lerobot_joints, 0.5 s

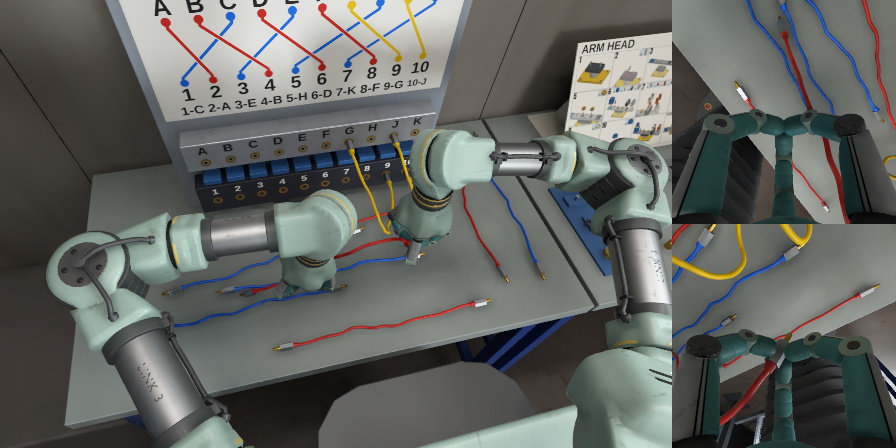R joints 98 27 -83 111 141 -120 -84, 437 -87 1028, 0 0 -100, -87 -49 0, 11, tips 0 -17 132, 9 4 129, -12 6 132. L joints 98 30 -88 124 133 -124 -44, 423 130 1003, 17 14 -98, 99 -1 17, 0, tips 0 7 134, 7 -4 134, -7 -4 134. Torso joints 354. Base. Camera 74 168 1698, 55 -16 -82, -23 -97 3
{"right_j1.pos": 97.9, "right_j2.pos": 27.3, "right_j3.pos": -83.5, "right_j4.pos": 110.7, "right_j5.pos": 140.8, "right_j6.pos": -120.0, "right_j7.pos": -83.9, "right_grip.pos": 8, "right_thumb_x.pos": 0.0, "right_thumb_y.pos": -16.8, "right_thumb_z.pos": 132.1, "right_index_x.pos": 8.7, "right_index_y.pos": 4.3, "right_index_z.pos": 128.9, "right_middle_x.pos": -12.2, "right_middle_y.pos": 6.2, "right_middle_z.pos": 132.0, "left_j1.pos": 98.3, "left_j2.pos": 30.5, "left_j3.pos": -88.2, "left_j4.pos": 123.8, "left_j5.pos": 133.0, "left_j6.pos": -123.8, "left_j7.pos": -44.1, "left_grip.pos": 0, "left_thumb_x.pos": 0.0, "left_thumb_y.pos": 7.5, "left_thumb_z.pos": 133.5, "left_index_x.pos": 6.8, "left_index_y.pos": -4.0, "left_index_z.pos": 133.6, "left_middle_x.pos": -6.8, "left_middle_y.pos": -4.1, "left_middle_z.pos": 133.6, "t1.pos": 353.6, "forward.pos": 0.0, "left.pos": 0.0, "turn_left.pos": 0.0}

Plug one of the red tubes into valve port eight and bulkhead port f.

{"right_j1.pos": 102.7, "right_j2.pos": 25.9, "right_j3.pos": -83.7, "right_j4.pos": 109.5, "right_j5.pos": 145.6, "right_j6.pos": -120.3, "right_j7.pos": -83.0, "right_grip.pos": 0, "right_thumb_x.pos": 0.0, "right_thumb_y.pos": -6.8, "right_thumb_z.pos": 125.1, "right_index_x.pos": 4.7, "right_index_y.pos": 1.2, "right_index_z.pos": 127.9, "right_middle_x.pos": -2.2, "right_middle_y.pos": -4.8, "right_middle_z.pos": 122.0, "left_j1.pos": 97.8, "left_j2.pos": 31.3, "left_j3.pos": -87.5, "left_j4.pos": 124.1, "left_j5.pos": 132.9, "left_j6.pos": -123.7, "left_j7.pos": -45.2, "left_grip.pos": 23, "left_thumb_x.pos": 0.0, "left_thumb_y.pos": 27.3, "left_thumb_z.pos": 133.0, "left_index_x.pos": 23.0, "left_index_y.pos": -13.9, "left_index_z.pos": 132.2, "left_middle_x.pos": -23.8, "left_middle_y.pos": -13.2, "left_middle_z.pos": 132.1, "t1.pos": 353.6, "forward.pos": 0.1, "left.pos": 0.0, "turn_left.pos": 0.0}
